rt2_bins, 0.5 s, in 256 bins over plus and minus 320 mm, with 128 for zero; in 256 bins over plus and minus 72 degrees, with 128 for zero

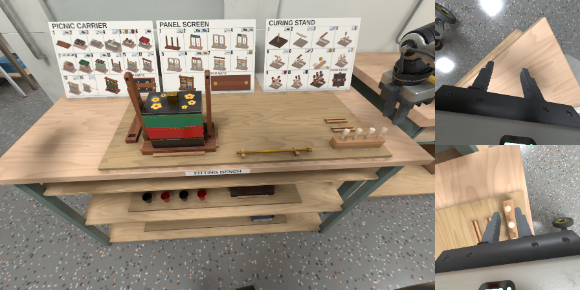R 450 -587 131, -5 -34 -94, -99 12 1, 28. L 518 490 133, 0 0 -100, 87 50 0, 52. Base. Head -10 46. Camera 119 -14 451, 68 -12 -72, -17 -98 0

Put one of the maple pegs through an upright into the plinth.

0 128 127 114 128 127 127 190 128 128 128 128 128 128 135 128 128 128 128 128
